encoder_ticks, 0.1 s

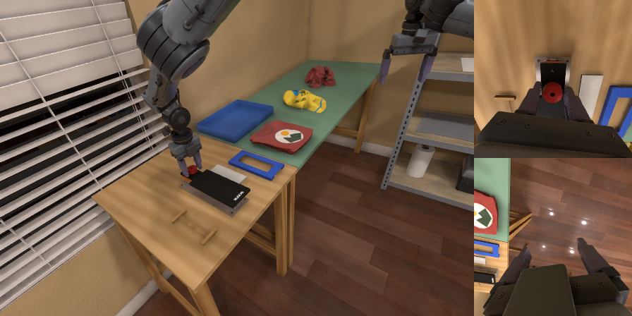R joints 20 -8 -36 89 16 -110 21, 463 17 298, 0 0 -100, 0 -100 0, 94. L joints -7 53 -1 46 -58 -20 -86, 233 678 80, 0 0 -100, 82 -57 0, 46. Torso joints 756. Base. Camera -341 304 575, 77 27 -58, 24 -96 -12
2274,1958,1633,3060,2234,793,2292,94,1974,2656,2041,2568,1389,1821,1064,46,756,0,0,2048

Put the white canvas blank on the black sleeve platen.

2274,1957,1633,3060,2234,793,2292,94,1954,2666,2054,2595,1378,1820,1083,72,756,0,0,2048
